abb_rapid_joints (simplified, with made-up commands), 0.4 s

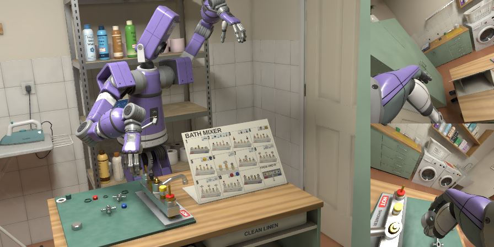R joints 41 49 -16 102 23 -98 58, 488 -409 185, 0 0 -100, 69 -72 0, 35, tips 15 21 125, 24 72 125, 6 71 125, -10 44 55. L joints 16 133 35 96 125 -82 28, 348 279 616, 0 0 -100, -100 0 0, 96, tips 15 12 123, 21 -106 124, 4 -106 125, -13 -107 122. Torso joints 527. Base. Camera 1715 -1160 704, -75 61 -24, 64 76 -7
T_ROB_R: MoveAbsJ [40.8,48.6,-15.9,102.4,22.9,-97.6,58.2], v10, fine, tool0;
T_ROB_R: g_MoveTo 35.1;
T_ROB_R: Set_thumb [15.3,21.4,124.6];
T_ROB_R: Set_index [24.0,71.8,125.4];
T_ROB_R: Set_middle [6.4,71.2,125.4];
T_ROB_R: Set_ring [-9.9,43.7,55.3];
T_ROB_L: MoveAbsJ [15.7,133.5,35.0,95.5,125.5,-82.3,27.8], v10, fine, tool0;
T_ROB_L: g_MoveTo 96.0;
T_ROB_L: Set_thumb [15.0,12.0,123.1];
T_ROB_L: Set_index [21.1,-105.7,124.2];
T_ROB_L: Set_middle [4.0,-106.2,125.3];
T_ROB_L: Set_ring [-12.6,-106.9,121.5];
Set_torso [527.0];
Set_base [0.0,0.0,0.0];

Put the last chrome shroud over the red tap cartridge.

T_ROB_R: MoveAbsJ [48.2,44.3,-20.1,93.6,21.9,-93.6,52.3], v150, fine, tool0;
T_ROB_R: g_MoveTo 20.4;
T_ROB_R: Set_thumb [15.9,32.9,122.5];
T_ROB_R: Set_index [23.5,66.2,124.4];
T_ROB_R: Set_middle [6.2,66.2,123.9];
T_ROB_L: MoveAbsJ [15.6,133.5,35.0,95.5,125.5,-82.3,27.8], v10, fine, tool0;
Set_base [0.1,0.0,0.0];
